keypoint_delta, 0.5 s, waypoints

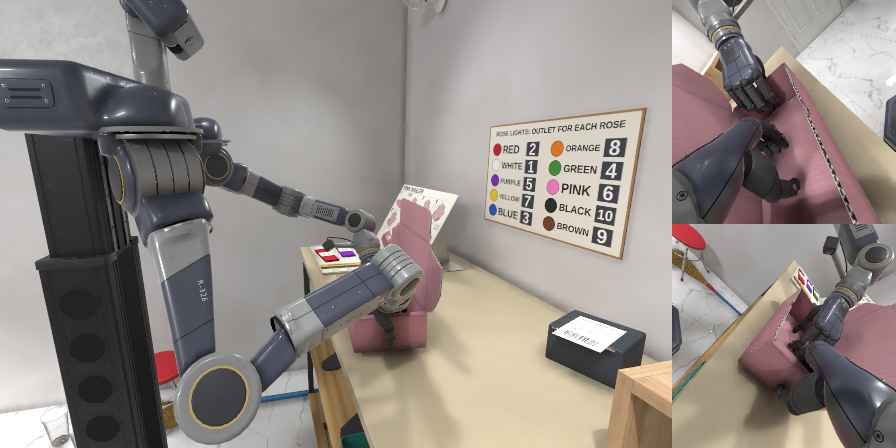R 103 386 646, 20 97 10, -13 -7 99, 3, tips 15 41 122, 21 59 124, 4 60 124, -12 60 120, -27 61 108. L 94 396 786, 9 100 1, -24 1 97, 47, tips 14 -15 125, 21 -77 125, 4 -78 125, -13 -78 121, -27 -80 109. Base. Camera 414, 0 21 98, 100 2 0

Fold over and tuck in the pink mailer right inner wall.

R501501501500499497499499505t500499500i500501500m501501500r500501500l500501500 L500515502496498514500501496t502505501i500492501m500500500l500500500 B500500500
